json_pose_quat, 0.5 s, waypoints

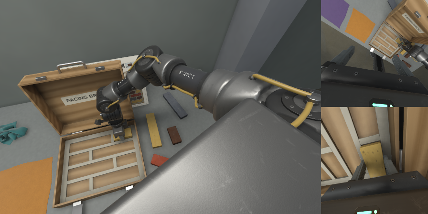R 515 -94 35, 0 0 -100, 93 -37 0, 50. L 565 246 576, 0 0 -100, 0 -100 0, 110. Base. Head -37 54. Camera 108 -44 777, 46 -35 -81, -61 -80 0
{"right": {"position": [0.515, -0.094, 0.035], "rotation": [0.001, -0.826, -0.563, -0.001], "gripper": 0.050}, "left": {"position": [0.565, 0.246, 0.576], "rotation": [0.000, -1.000, 0.000, 0.000], "gripper": 0.110}, "base": [0.000, 0.000, 0.000], "head": [-0.650, 0.950]}

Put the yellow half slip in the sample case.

{"right": {"position": [0.515, -0.094, 0.027], "rotation": [0.002, -0.824, -0.566, -0.001], "gripper": 0.040}, "left": {"position": [0.565, 0.245, 0.577]}, "head": [-0.648, 0.949]}
